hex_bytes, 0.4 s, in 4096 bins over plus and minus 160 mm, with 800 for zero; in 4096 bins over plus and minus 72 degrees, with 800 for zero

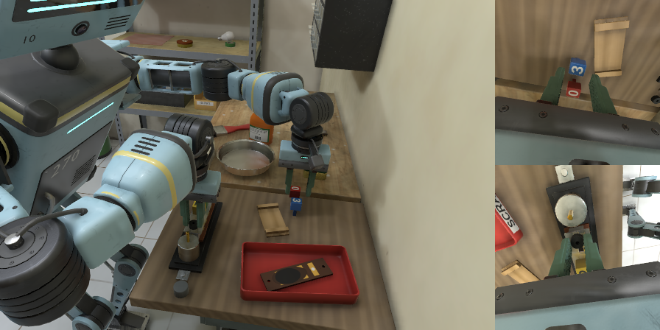R -97 488 521, -1 100 0, -99 -1 12, 20. L 146 479 632, 0 100 0, -99 0 13, 39. Base. Camera 563, 2 55 84, 100 -4 0

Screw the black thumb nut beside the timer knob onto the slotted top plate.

80180586F800800800DBE800800800800800800A64800800800
